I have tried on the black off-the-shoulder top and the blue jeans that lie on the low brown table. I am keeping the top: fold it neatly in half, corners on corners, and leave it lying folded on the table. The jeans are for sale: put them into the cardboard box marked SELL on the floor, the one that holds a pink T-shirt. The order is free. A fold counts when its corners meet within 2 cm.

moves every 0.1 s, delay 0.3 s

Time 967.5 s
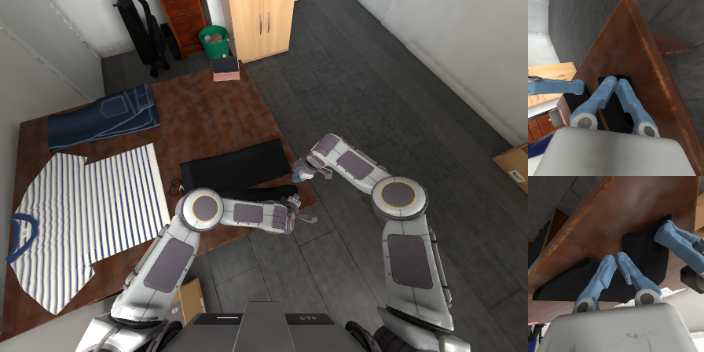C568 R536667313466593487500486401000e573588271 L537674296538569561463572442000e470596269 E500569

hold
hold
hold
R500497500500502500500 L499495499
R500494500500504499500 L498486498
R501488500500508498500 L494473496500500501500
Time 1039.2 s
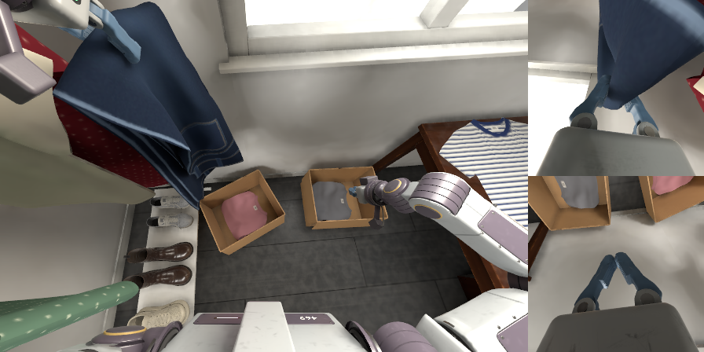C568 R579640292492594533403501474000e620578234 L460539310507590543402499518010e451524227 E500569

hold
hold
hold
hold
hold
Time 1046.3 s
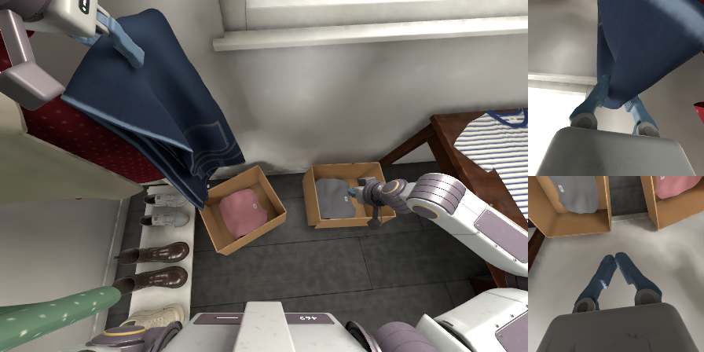C568 R579642292492594533403501474000e620578234 L460541310507590543402499518010e450523226 E500569

R500529500e500528500 L500527500e500528500
R500528500e500528500 L500527500e500528500
R500527500e500528500 L500526500e500528500
R500528500e500528500 L499526500e500528500
R500527501e500528500 L499526500e500528500
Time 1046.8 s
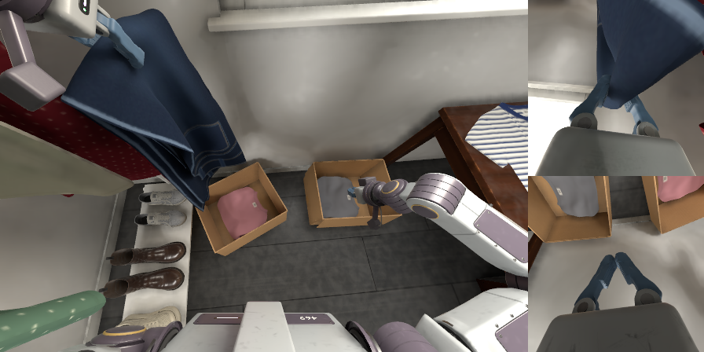C568 R579642293492594533403501474000e620578234 L460541310507590543402499518010e450523226 E500569

R500527501e500528500 L500525500e500528500
R500527501e500528500 L500526500e500528500
R500528500e500528500 L500526500e500528500
R500529500e500528500 L500527500e500528500
R499528500e500528500 L500527500e500528500
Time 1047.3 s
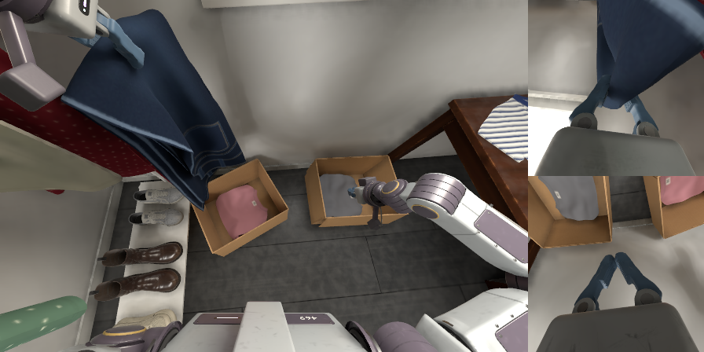C568 R579642293492594533403501474000e620578234 L460541310507590543402499518010e450523226 E500569

R499527500e500528500 L500526500e500528500
R500527501e500528500 L500526500e500528500
R500528501e500528500 L500526500e500528500
R500528501e500528500 L500526500e500528500
R500528500e500528500 L500526500e500528500
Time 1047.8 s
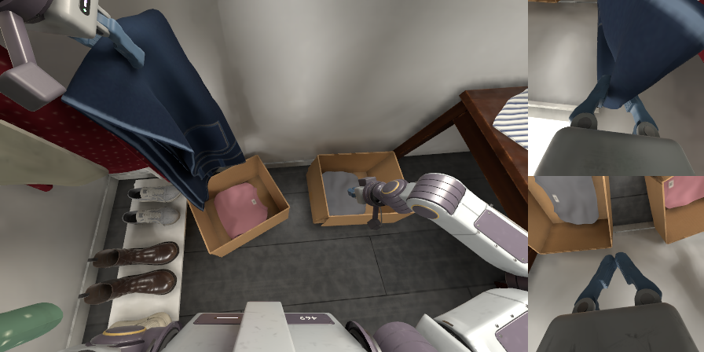C568 R579642292492594533403501474000e620578234 L460541310507590543402499518010e450523226 E500569

R500527500e500528500 L499526500e500528500
R500525500e500527500 L499523500e501528501
R500521501e500525500 L500519500e501529503
R500516501e500519500 L500514500e501522502
Re500512500 L500508500e501514501
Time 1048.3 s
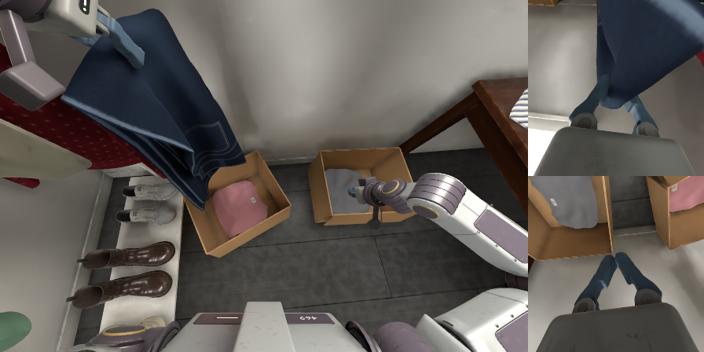C568 R579642292492594533403501474000e620578234 L460541310507590543402499518010e450523226 E500569

hold
hold
hold
hold
hold
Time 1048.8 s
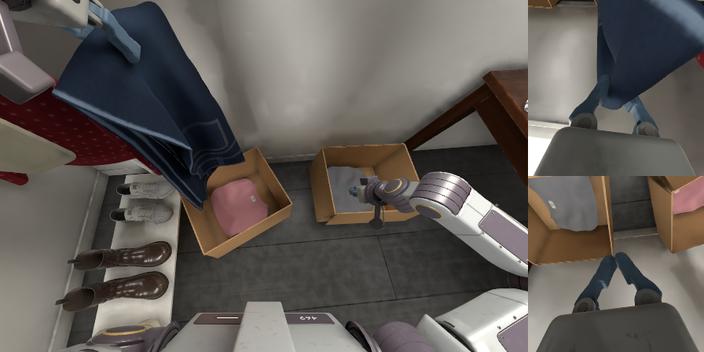C568 R579640293492594533403501474000e620578234 L460539310507590543402499518010e451524227 E500569

hold
hold
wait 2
L504509501499495498500
L509522502497491496500
L514539502496487495500
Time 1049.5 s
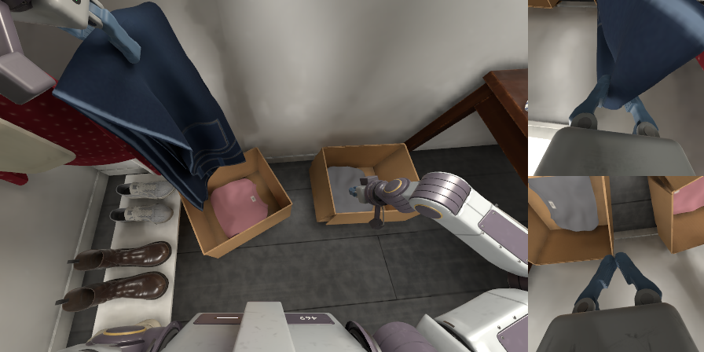C568 R579640293492594533403501474000e620578234 L460539310507590543402499518010e451524227 E500569

L517551503495485495500
L518559502495484495500
L518563503495484495500
L515565502495485495500
L513566502496485495500
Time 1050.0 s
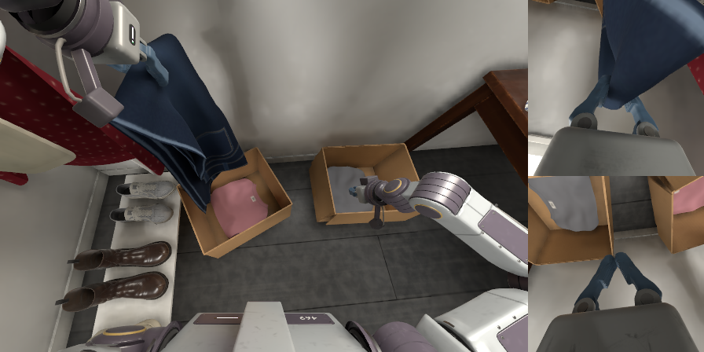C568 R579640293492594533403501474000e620578234 L465552311506592539400505504010e451523227 E500569

L510567502496485494500
L508566502496484495500
L506567501495484495500
L505567501495485495500
L504567501496486496500
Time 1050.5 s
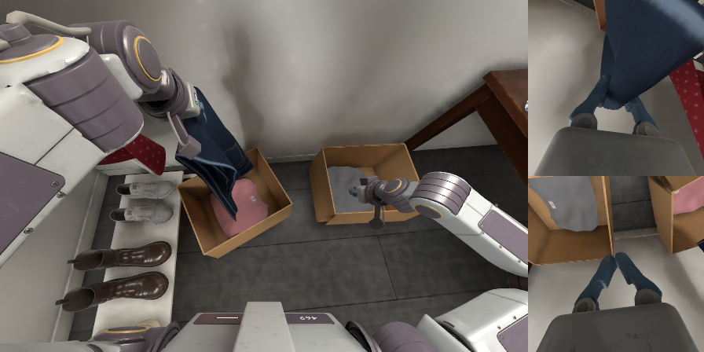C568 R579640293492594533403501474000e620578234 L470579312504594535402511482010e449525231 E500569

L503567502497488496500
L502567501
L501567500
L499567499500498499500
L497567497
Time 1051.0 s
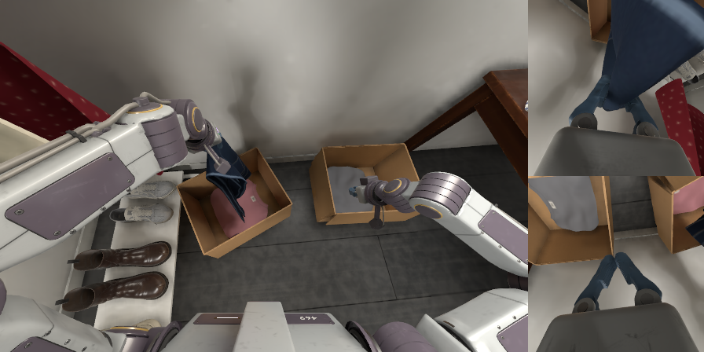C568 R579640293492594533403501474000e620578234 L472606313503595530408515463010e447530242 E500569

L494567496
L492566494
L489566493
L487566491
L485566490
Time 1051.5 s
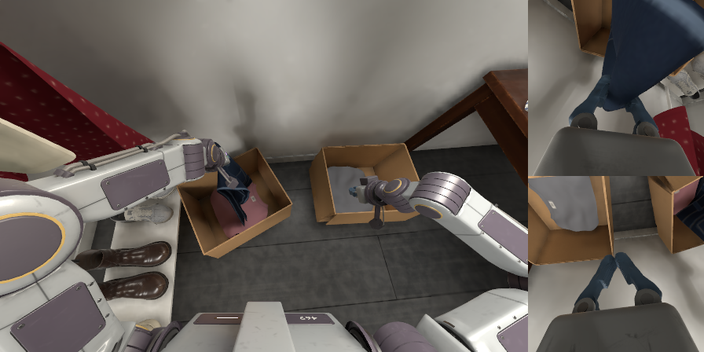C568 R579640293492594533403501474000e620578234 L471634312503596529410515460010e448540254 E500569

L484566490
L483566490
L483566490
L484566490
L485566491
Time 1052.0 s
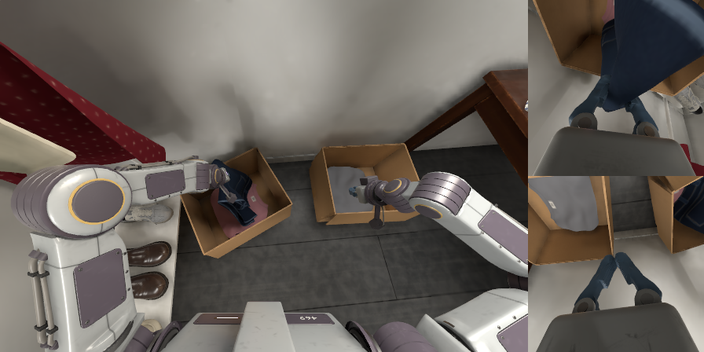C568 R579640293492594533403501474000e620578234 L466661308504596529410516460010e447554265 E500569

L486567492
L487568492
L487568492
L488568493
L489566493
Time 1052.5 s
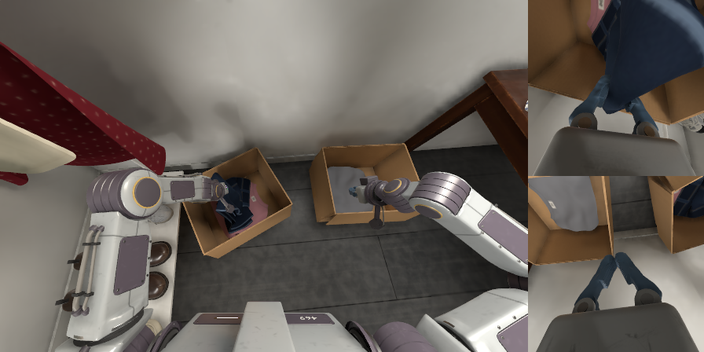C568 R579640293492594533403501474000e620578234 L461687305504596529410516460010e446575272 E500569

L490563494
L491555495
L493547495
L495535496500501500500
R500500500 L496525497
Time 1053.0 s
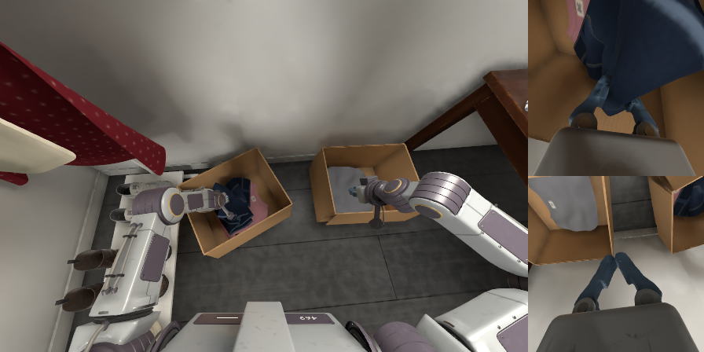C568 R579640293492594533403501474000e620578234 L456714303503596529410515460010e446600271 E500569

L498515499
hold
hold
hold
hold
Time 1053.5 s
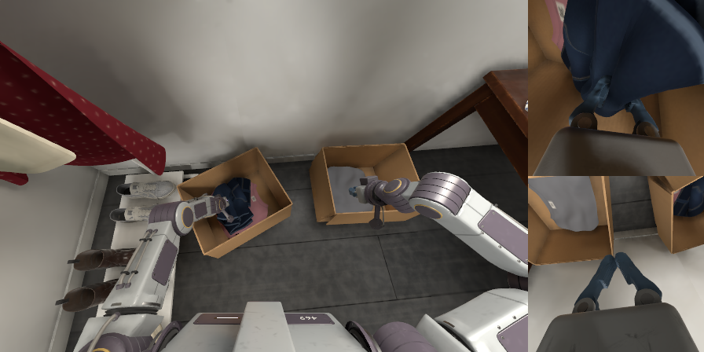C568 R579640292492594533403501474000e620578234 L454725301504596529409515461010e447615266 E500569

R500500500
hold
L500501500500500500540
L501501500
L502499499500499500540
L502489499500499500536
L501475500500500500532
L501457501
